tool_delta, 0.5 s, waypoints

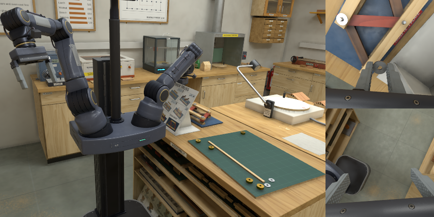R -423 234 893, 36 91 -20, -48 0 -88, 110. L 163 527 1836, 1 100 -1, -47 0 -88, 24. Base. Camera 675, 1 33 94, 100 -4 0

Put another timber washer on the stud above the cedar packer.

R500500500500500500500 L442467523501500500489
